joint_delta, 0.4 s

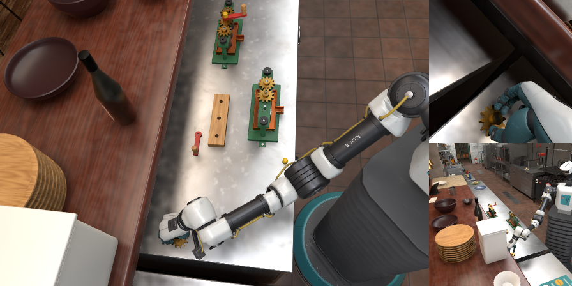R joints 42 5 54 -10 -62 24, 655 -323 26, 0 0 -100, 91 -41 0, 28, tips 15 26 124, 24 69 126, 6 67 125, -10 40 66, -21 39 60. Torso joints 410. Base. Camera 561 -38 1078, -16 -43 -89, -84 53 -11

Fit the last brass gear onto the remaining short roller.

R500500499500501500489t500504500i500495500m500492500r500500500l501500499 B500500500
